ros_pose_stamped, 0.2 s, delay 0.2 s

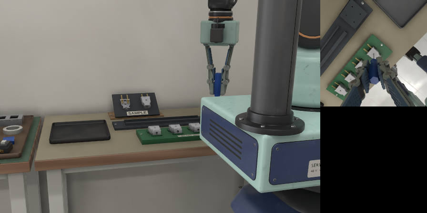R 421 -11 987, 1 -2 -100, -56 -83 1, 16. Base. Camera -486 393 1179, 94 -24 -25, -25 -97 1
pose: {position: {x: 0.4206, y: -0.0110, z: 0.9865}, orientation: {x: 0.955, y: -0.296, z: 0.008, w: 0.007}}
gripper: {position: 0.0161}
base: {forward: 0.0000, left: 0.0000, turn_left: 0.000}

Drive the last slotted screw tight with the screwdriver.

pose: {position: {x: 0.4197, y: -0.0119, z: 0.9907}, orientation: {x: 0.856, y: -0.518, z: 0.007, w: 0.010}}
gripper: {position: 0.0000}
